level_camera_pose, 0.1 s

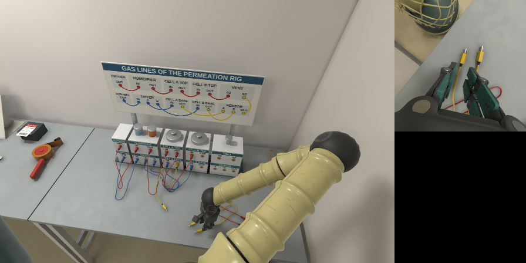R 71 1031 462, -5 100 -1, -31 -1 95, 26. Camera 1945, 2 68 73, 100 -3 0
R518758365495600499469499595026

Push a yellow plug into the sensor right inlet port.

hold
